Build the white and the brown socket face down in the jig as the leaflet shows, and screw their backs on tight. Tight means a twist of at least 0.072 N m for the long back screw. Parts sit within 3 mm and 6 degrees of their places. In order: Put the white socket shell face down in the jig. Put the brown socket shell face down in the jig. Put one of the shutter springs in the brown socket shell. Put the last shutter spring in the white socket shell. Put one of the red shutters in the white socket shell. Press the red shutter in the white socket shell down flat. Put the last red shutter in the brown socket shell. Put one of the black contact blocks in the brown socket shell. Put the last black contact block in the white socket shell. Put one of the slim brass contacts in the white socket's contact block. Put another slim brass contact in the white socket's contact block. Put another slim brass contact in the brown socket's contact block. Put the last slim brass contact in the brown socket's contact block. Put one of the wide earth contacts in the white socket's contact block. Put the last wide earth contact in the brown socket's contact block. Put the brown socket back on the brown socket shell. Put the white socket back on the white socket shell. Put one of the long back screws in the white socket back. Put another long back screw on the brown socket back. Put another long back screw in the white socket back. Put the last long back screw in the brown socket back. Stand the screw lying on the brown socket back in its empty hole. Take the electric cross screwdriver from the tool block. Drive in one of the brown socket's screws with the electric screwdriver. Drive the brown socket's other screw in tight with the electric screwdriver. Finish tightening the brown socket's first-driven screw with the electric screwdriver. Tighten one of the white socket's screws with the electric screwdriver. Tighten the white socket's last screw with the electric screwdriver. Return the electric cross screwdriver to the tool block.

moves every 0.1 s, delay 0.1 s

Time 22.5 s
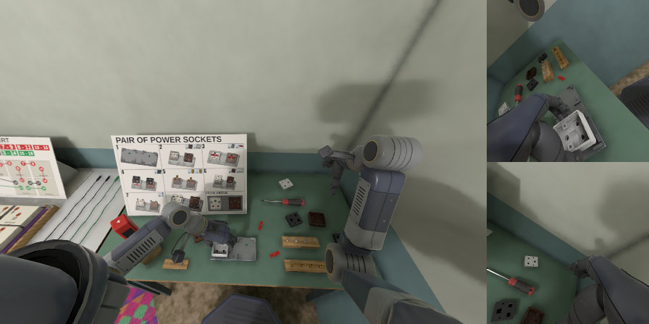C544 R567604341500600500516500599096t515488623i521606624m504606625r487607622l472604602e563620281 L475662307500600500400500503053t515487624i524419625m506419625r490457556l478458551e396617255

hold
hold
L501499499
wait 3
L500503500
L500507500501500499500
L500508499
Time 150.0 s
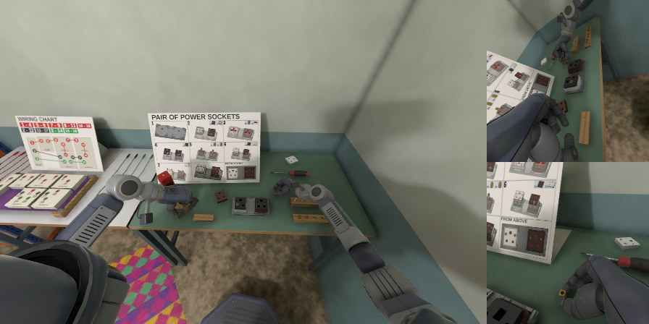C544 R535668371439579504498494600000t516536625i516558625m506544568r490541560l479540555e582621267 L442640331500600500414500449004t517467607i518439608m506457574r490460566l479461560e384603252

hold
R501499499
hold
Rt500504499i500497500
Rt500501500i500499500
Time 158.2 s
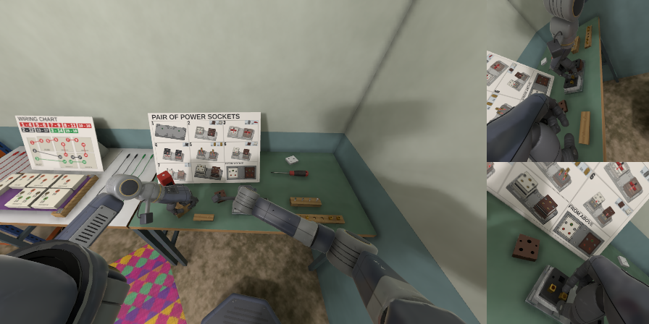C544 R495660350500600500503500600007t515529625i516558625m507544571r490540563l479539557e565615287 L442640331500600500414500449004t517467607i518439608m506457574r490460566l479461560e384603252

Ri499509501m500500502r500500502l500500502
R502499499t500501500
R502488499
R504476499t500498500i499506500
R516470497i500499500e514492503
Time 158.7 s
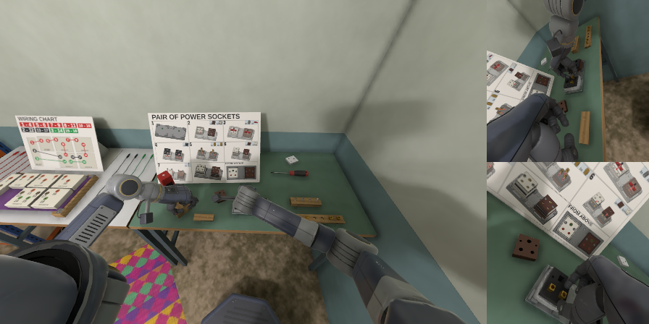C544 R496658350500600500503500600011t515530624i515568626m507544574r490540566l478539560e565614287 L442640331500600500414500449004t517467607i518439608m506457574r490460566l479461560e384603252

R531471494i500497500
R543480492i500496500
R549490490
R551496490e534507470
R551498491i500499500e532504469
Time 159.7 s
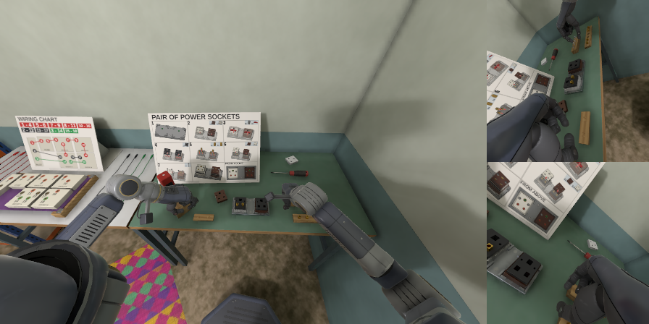C544 R538646343500600500503500600011t515528624i515565626m507544574r490540566l478539560e593617261 L442640331500600500414500449004t517467607i518439608m506457574r490460566l479461560e384604252

R549507491e514499465
R542514492e509500469
R532521493
R518526496500500501500
R507525498
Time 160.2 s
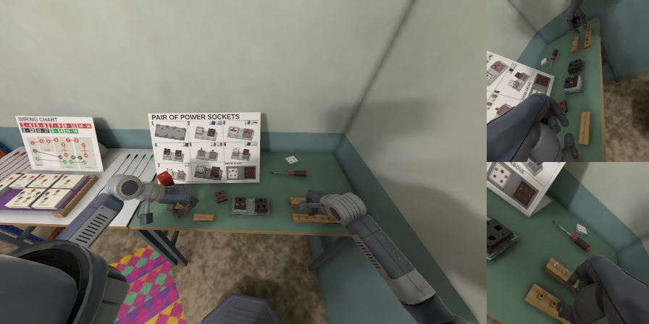C544 R564653339500600500503500600011t515528624i515565626m507544574r490540566l478539560e598618244 L442640331500600500414500449004t517467607i518439608m506457574r490460566l479461560e384604252

R502516499
hold
hold
hold
hold
R499505500500500499500
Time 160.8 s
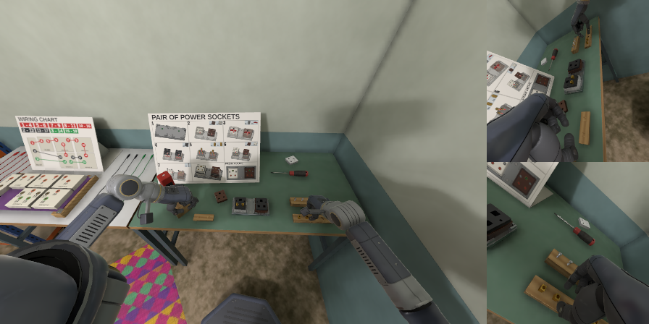C544 R566660338499600500503500600011t515528624i515565626m507544574r490540566l478539560e597620240 L442640331500600500414500449004t517467607i518439608m506457574r490460566l479461560e384604252

R499511500
R499514500
R500512499
R500507499
hold
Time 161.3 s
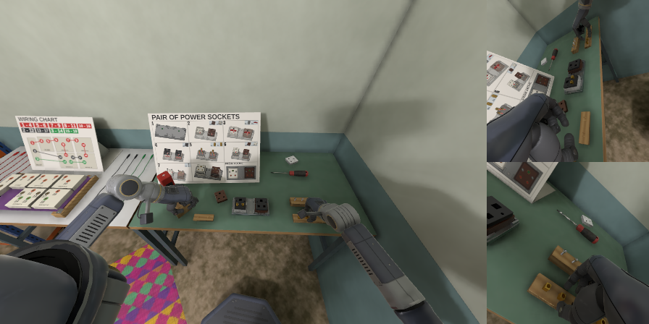C544 R566665339500600500503500600011t515528624i515565626m507544574r490540566l478539560e595621240 L442640331500600500414500449004t517467607i518439608m506457574r490460566l479461560e384604252

hold
Rt501503501i501495500
Ri501494500
Rt500504500i500494500
Rt500506500i501494500
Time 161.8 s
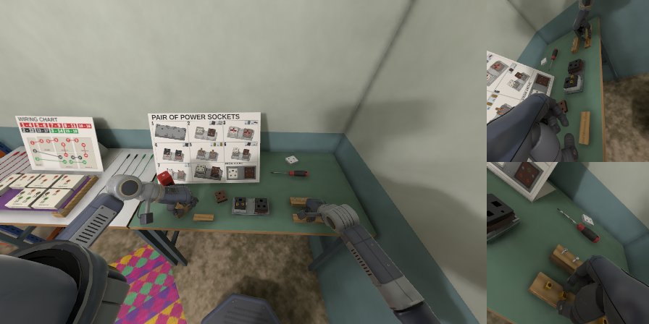C544 R566666339500600500503500600007t515530625i516561626m507544574r490540566l478539560e594621240 L442640331500600500414500449004t517467607i518439608m506457574r490460566l479461560e384604252

Ri501494500
Rt500505500i501494500
Rt500502499i500496499
Rt500503499i500496498m500500498r500500498l501500498
Rm500500497
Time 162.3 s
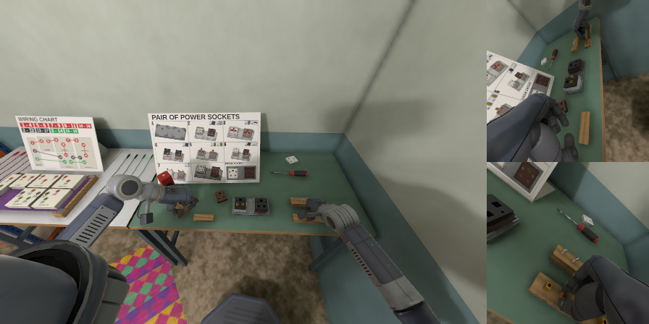C544 R566666339500600500503500600001t515534625i516556626m507544574r490540566l478539560e595622240 L442640331500600500414500449004t517467607i518439608m506457574r490460566l479461560e384604252

Rr500501498l500500498
Rm500500498r500501498
R500497499
R500487499
R497475500e509493510
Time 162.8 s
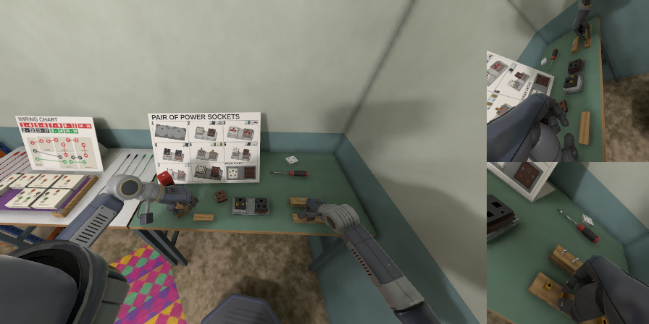C544 R566665339500600500503500600001t515534625i516556626m507544571r490541563l478539557e595621240 L442640331500600500414500449004t517467607i518439608m506457574r490460566l479461560e384604252

R483470503e507493520
R466471506
R456477508
R452484509
R450489509e486497540
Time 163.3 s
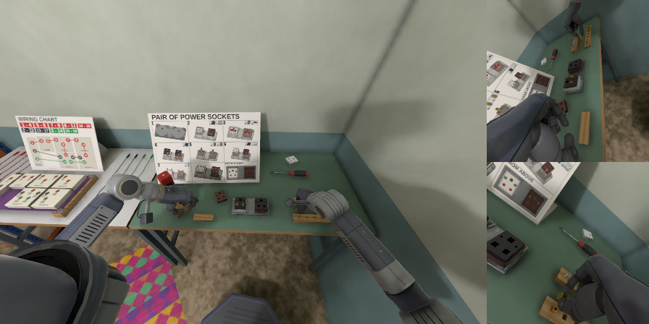C544 R550651342500600500503500600001t515534625i516556626m507544571r490541563l478539557e595619251 L442640331500600500414500449004t517467607i518439608m506457574r490460566l479461560e384603252

R449491508e484494541
R449492508e480494540
R450495509e476493538
R453501509e475494532
R459507507e476496524
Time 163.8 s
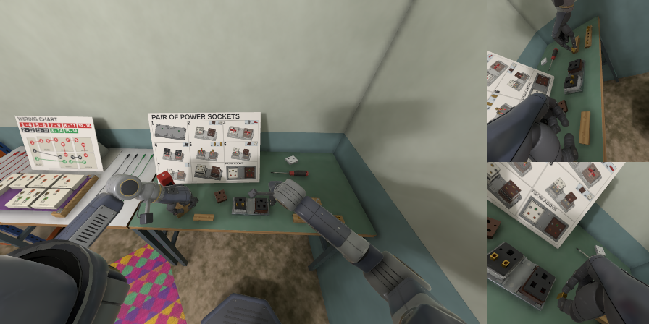C544 R525648346500600500503500600001t515534625i516556626m507544571r490541563l478539557e585617273 L442640331500600500414500449004t517467607i518439608m506457574r490460566l479461560e384603252

R474516503
R490521501
R498515499
R501505499
hold
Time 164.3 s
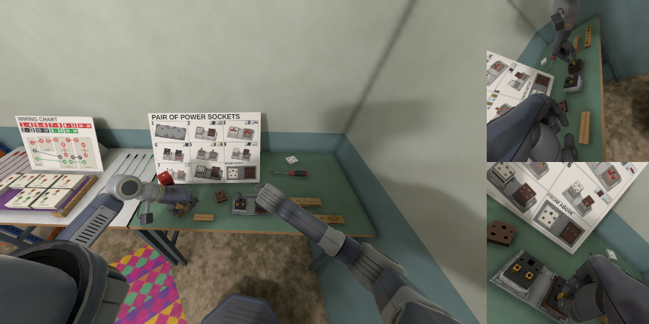C544 R513655349500600500503500600001t515534625i516556626m507544571r490541563l478539557e577617278 L442640331500600500414500449004t517467607i518439608m506457574r490460566l479461560e384604252

hold
R501503499500499501500
R500507500
R500510500
R500509499
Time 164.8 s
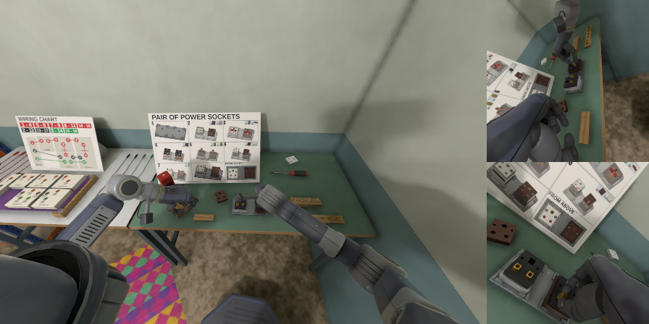C544 R513658349500600500502500600001t515534625i516556626m507544571r490541563l478539557e577618277 L442640331500600500414500449004t517467607i518439608m506457574r490460566l479461560e384604252

R501506499
hold
hold
Ri500498499l500500499
Rt500501500i500499500l500500499
Rt500499500i500501500l500500501
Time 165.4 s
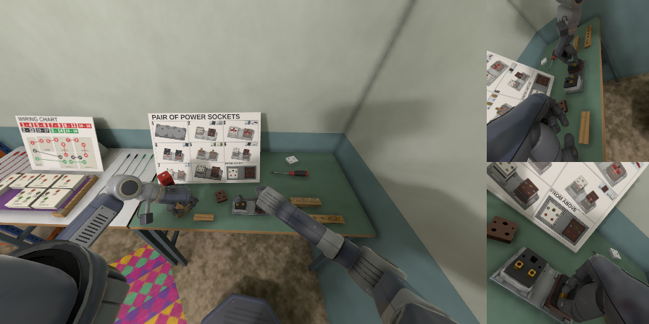C544 R513660349499600500502500600001t515534625i516556626m507544571r490541563l478539557e577619276 L442640331500600500414500449004t517467607i518439608m506457574r490460566l479461560e384604252

Rt500498500i500502500l500500501
Rt500497500i499504500
Rt500496500i499505500
Ri499508500m500500502r500500502l501500501
Rt500499499i499509500
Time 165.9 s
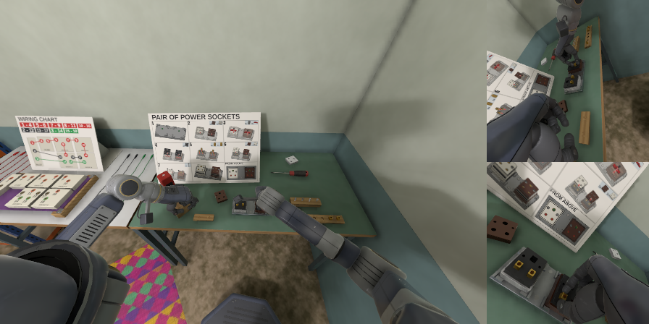C544 R513660349499600500502500600005t515530625i516557625m507544571r490541563l478539557e577619276 L442640331500600500414500449004t517467607i518439608m506457574r490460566l479461560e384604252

Rr500500502l501500502
Rt500501500i499505501m499500502
R501497499r500499501
R501486499r500499501
R505474498t500498500e506493507
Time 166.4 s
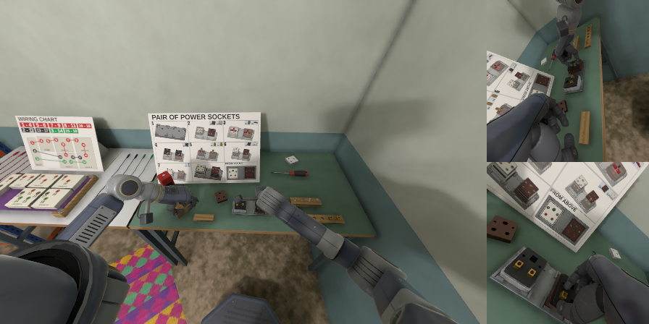C544 R513660349500600500502500600010t515530625i515566625m506544574r490541565l479539560e577619276 L442640331500600500414500449004t517467607i518439608m506457574r490460566l479461560e384604252

R522474494i500499500e516495496
R540480490t500499500e525500480
R550489486e527504468
R554496485e526505463
R554502486i500499500e523505460
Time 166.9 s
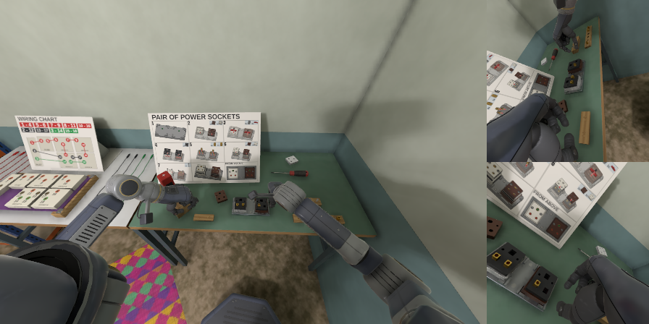C544 R528649346499600500502500600012t515528625i515566626m506544574r490540566l479539560e586618269 L442640331500600500414500449004t517467607i518439608m506457574r490460566l479461560e384604252

R552505487e519503460
R549510488e514502462
R543515489500501500500e509502465
R527522492
R512525496
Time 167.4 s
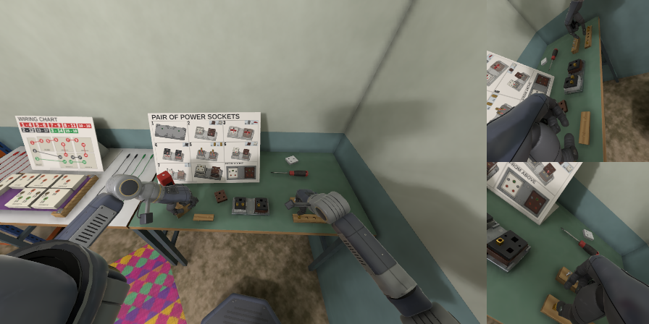C544 R554653339499600500503500600011t515528625i515566626m506544574r490540566l479539560e595620248 L442640331500600500414500449004t517467607i518439608m506457574r490460566l479461560e384603252

R503516499
R501505500500500499500
hold
hold
R500505499
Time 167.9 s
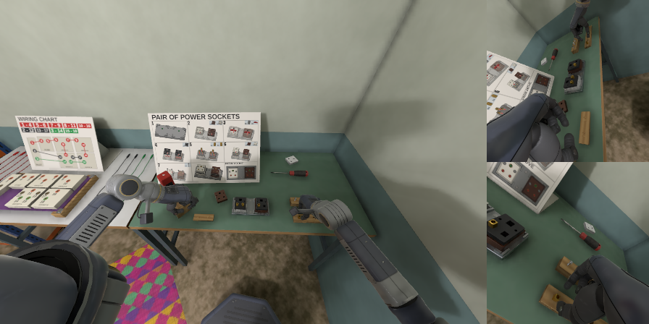C544 R558660339500600500503500600011t515528625i515566626m506544574r490540566l479539560e594622243 L442640331500600500414500449004t517467607i518439608m506457574r490460566l479461560e384603252

R499511499
R499513500
R500512500
R500507499
hold
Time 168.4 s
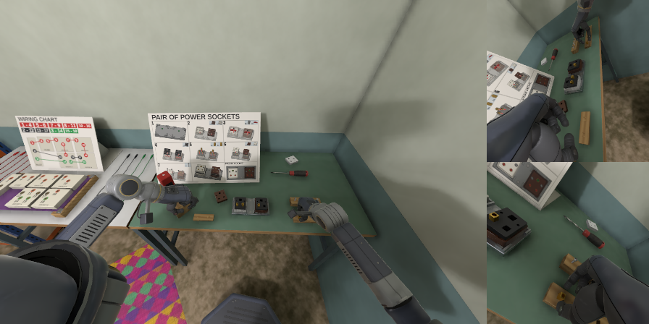C544 R557665339500600500503500600011t515528625i515566626m506544574r490540566l479539560e592623243 L442640331500600500414500449004t517467607i518439608m506457574r490460566l479461560e384603252

R500499499500500500500
Rt500505500i500494500
Rt500506500
Rt500506500i501493500
Rt500506500i501493500
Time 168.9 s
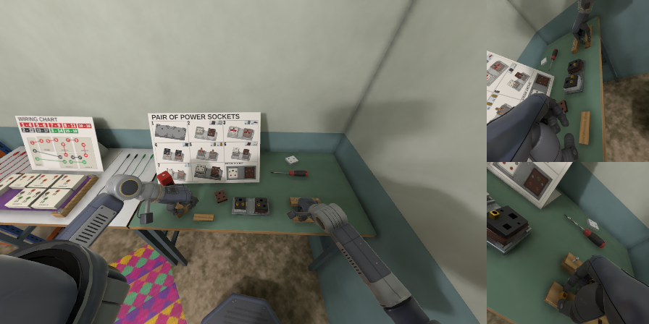C544 R557666339500600500503500600004t515533625i515560626m506544574r490540566l479539560e592623242 L442640331500600500414500449004t517467607i518439608m506457574r490460566l479461560e384603252

Rt500505500i501493500
Rt500502499i500496499
Rt501503499i501495498m500500499r500500499l500500499
Rt501504498m501500497r500501498l500500498
Ri501497499
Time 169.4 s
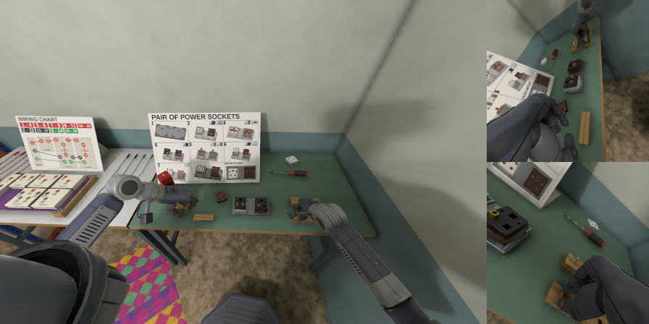C544 R557666339500600500503500600000t515535625i516556626m506544574r490540565l479539559e592623243 L442640331500600500414500449004t517467607i518439608m506457574r490460566l479461560e384603252

Rr500501498l500500498
hold
R500498499
R500488499
R498477500e507494509
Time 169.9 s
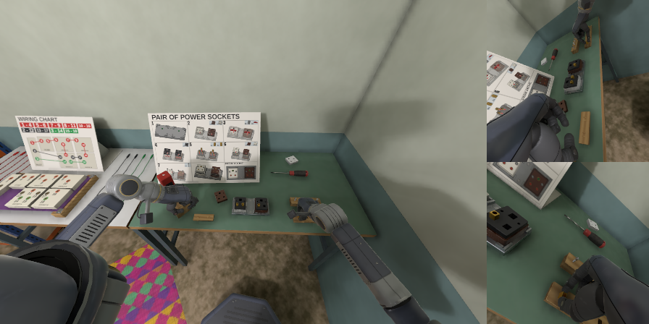C544 R557665339500600500503500600000t515535624i516557626m507544571r490541563l478539557e592623243 L442640331500600500414500449004t517467607i518439608m506457574r490460566l479461560e384603252

R485472503e505494520
R471473507e499495530
R461478510e492496537
R456484511e488495539
R454488511e484495540
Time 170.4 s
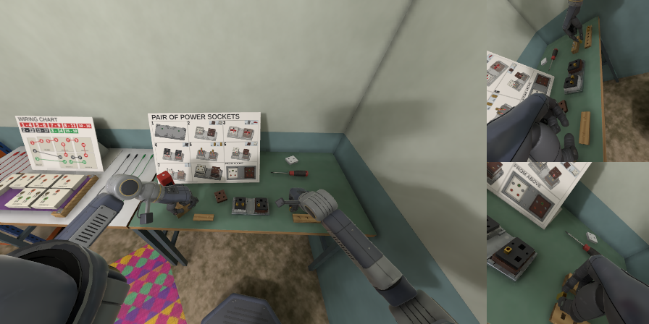C544 R543652342500600500503500600000t515535624i516557626m507544571r490541563l478539557e592620255 L442640331500600500414500449004t517467607i518439608m506457574r490460566l479461560e384603252

R455490511e482494539
R456496510e480494535
R461502509e480494528
R475512505
R491518501
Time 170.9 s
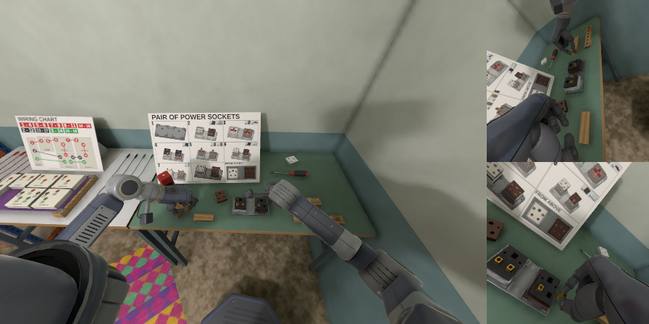C544 R521651348500600499503501600000t515535624i516557626m507544571r490541563l478539557e582617274 L442640331500600500414500449004t517467607i518439608m506457574r490460566l479461560e384604252

R499514499
hold
R501500499
hold
R500500499
R500503500
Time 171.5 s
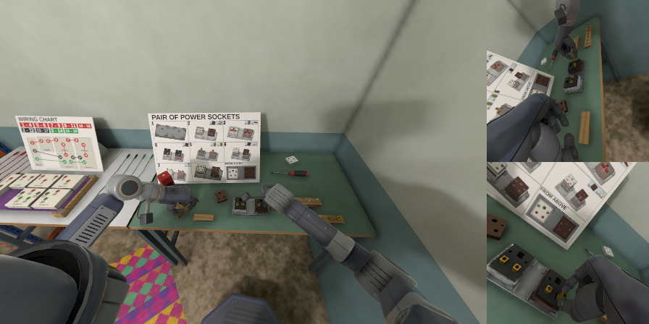C544 R519656348500600500503500600000t515535624i516557626m507544571r490541563l478539557e580619274 L442641331500600500414500449004t517467607i518439608m506457574r490460566l479461560e384604252

R500507501
R501509500
R501509499
R501506499
hold
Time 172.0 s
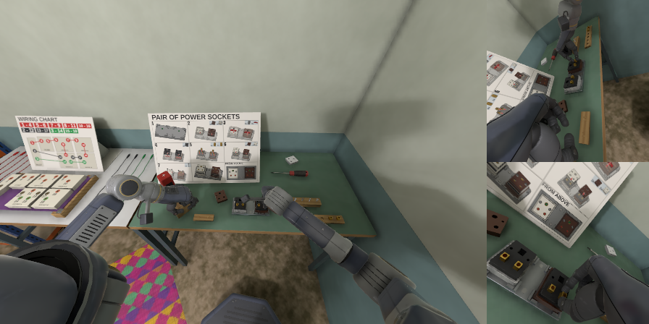C544 R519660349500600500503500600000t515535624i516557626m507544571r490541563l478539557e579620273 L442641331500600500414500449004t517467607i518439608m506457574r490460566l479461560e384604252

hold
Rt500501500i500498499
Rt500501500i500499500
Rt500499500i500502500
Rt500498500i500503500
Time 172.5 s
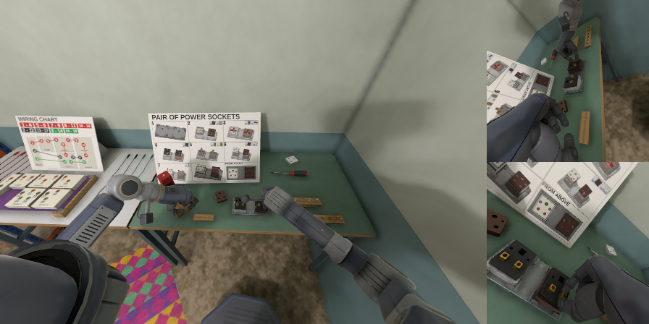C544 R519660349500600500503500600001t515534625i516557626m507544571r490541563l478539557e579620273 L442641331500600500414500449004t517467607i518439608m506457574r490460566l479461560e384604252

Rt500496500i499505500
Rt500495500i499508500m500500501r500500501l500500501
Rt500497500i499508500m500500502r500500502l500500502
Rt500500499i499507500
Rt500501500m499500502
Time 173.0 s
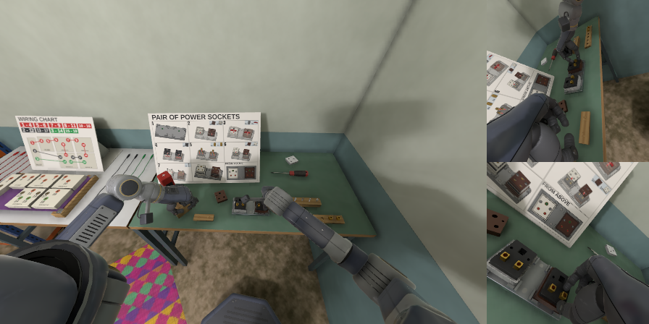C544 R519660349500600500503500600009t515529625i516563625m507544573r490541564l478539558e579620273 L442641331500600500414500449004t517467607i518439608m506457574r490460566l479461560e384604252

Ri499503500r500499501l501500501
R501493499i499502500
R501480499i499501500
R509471498t500498500e510492506
R524469495i500499500e518492497
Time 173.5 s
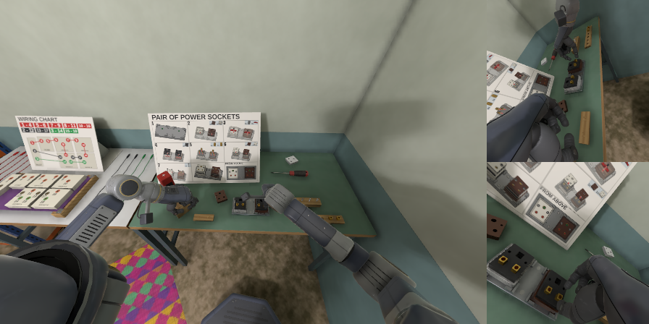C544 R520654349500600500503500600010t515530625i515566625m506544574r490540566l479539559e580619273 L442641331500600500414500449004t517467607i518439608m506457574r490460566l479461560e384604252

R539475493e523496484
R548486491e524500474
R552495490e523503468
R552498490e520502467
R552499491e518500467
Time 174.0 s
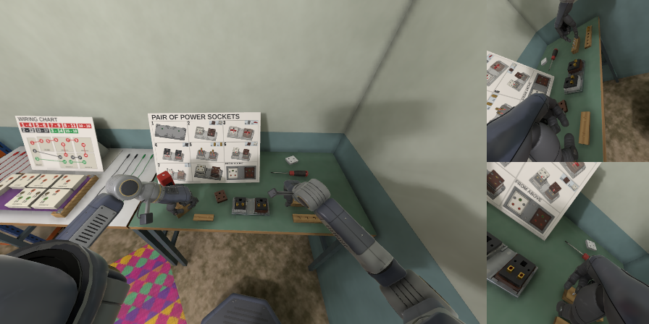C544 R540646346500600500503500600011t515528625i515565625m506544574r490540566l479539559e591618264 L442640331500600500414500449004t517467607i518439608m506457574r490460566l479461560e384604252

R552501491e515499468
R552502491e513498469
R551503490e512497471
R551504490e511496474
R552506491e509495476
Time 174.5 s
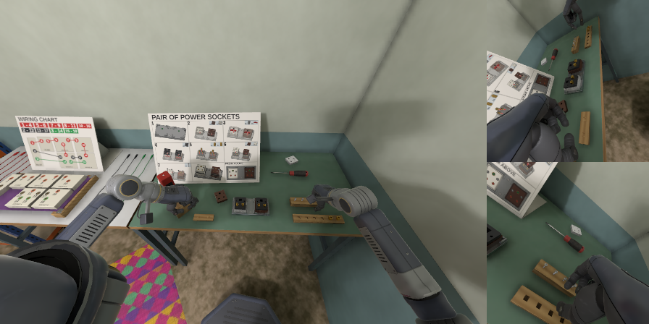C544 R571647341500600500503500600011t515528625i515565625m506544574r490540566l479539559e599617246 L442640331500600500414500449004t517467607i518439608m506457574r490460566l479461560e384603252

R547511492
R538518493
R525524495
R513527497
R504522498
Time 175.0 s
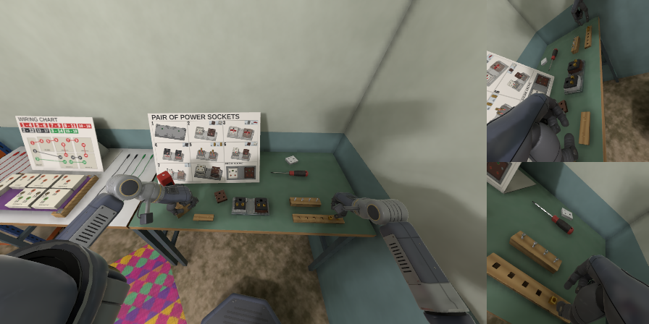C544 R591656338500600500503500600011t515528625i515565625m506544574r490540566l479539559e600617236 L442640331500600500414500449004t517467607i518439608m506457574r490460566l479461560e384604252

R500510499
hold
hold
R499504500500503500500
R499510501500505500500
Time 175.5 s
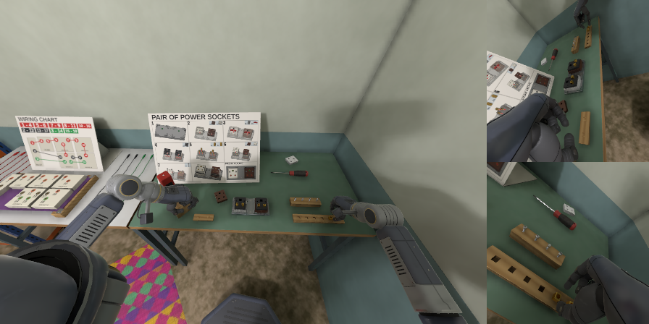C544 R591660338500600500503500600011t515528625i515565625m506544574r490540566l479539559e598619234 L442640331500600500414500449004t517467607i518439608m506457574r490460566l479461560e384604252

R499513501500504500500e496504500
R499512500
R500507499
hold
hold
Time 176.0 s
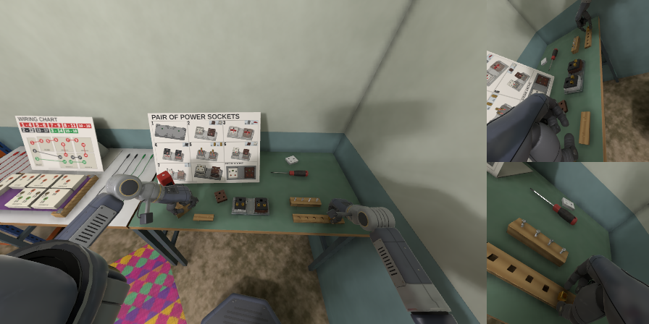C544 R591666338500600500508500600011t515528625i515565625m506544574r490540566l479539559e596620234 L442640331500600500414500449004t517467607i518439608m506457574r490460566l479461560e384603252

Rt500505500i500497500
R500500499t500506500i500496500
Rt500506500i500496500
Rt500506500i500495500
Rt500505500i500495500
Rt500502500i500495500
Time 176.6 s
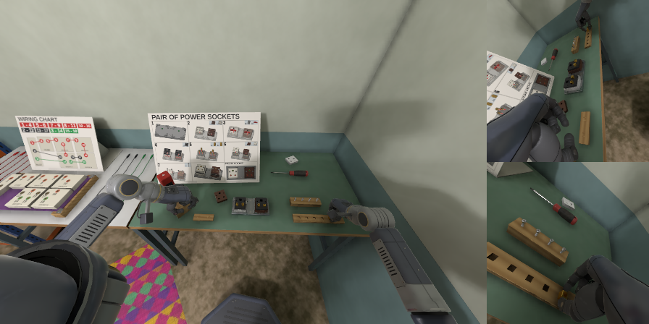C544 R591666338500600500508500600002t515535625i515561625m506544574r490540566l479539559e596621234 L442640331500600500414500449004t517467607i518439608m506457574r490460566l479461560e384603252

Rt501504498i501497499m500500499l500500499
Rm500500498r500500498
Ri500499499m500500497l500500498
Ri500498499r500501498
hold
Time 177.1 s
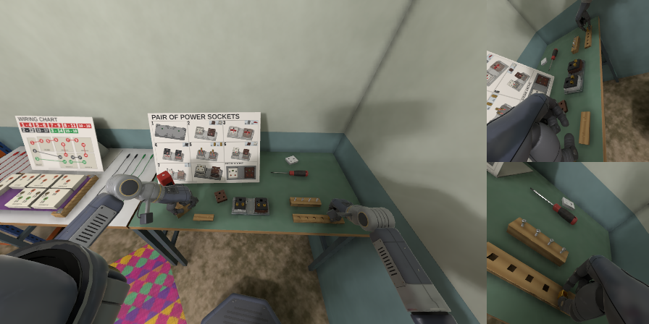C544 R591666338500600500508500600001t515536624i516560626m506544572r490540564l479539558e596620234 L442640331500600500414500449004t517467607i518439608m506457574r490460566l479461560e384603252

hold
R500487499
R498474500
R489465502
R477463503
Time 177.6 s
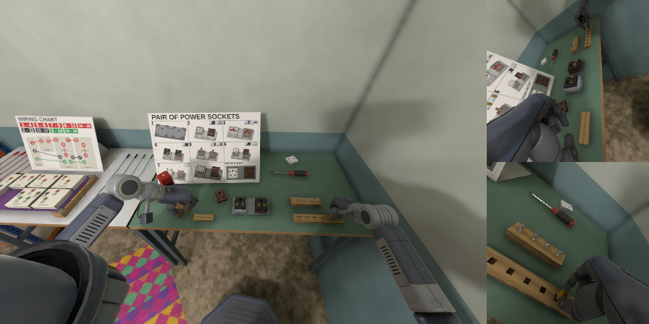C544 R591661338500600500508500600001t515536624i516560625m506544571r490541563l479539557e597619235 L442640331500600500414500449004t517467607i518439608m506457574r490460566l479461560e384603252

R464471505e505495519
R455482508500499500500e501497524
R451488509e496500527
R451490509500499500500e493501529
R450491508t500502500m500499499r500500499l500501499e491500531
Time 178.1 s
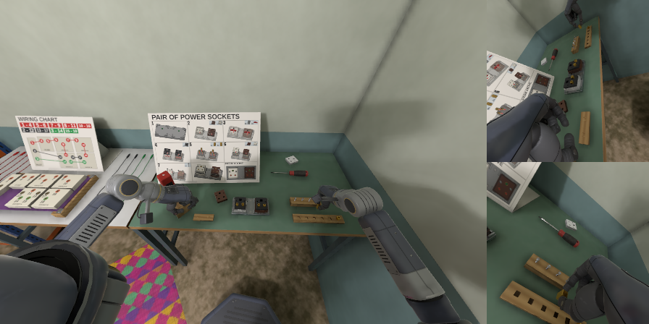C544 R571647342500600500507500600001t515536624i516560625m506544571r490541563l479539557e598618246 L442640331500600500414500449004t517467607i518439608m506457574r490460566l479461560e384603252

R450492508500499500500e490498533
R450493508e488497535
R451494509e485496535
R451495509501499500500e482495536
R450496508e480494535
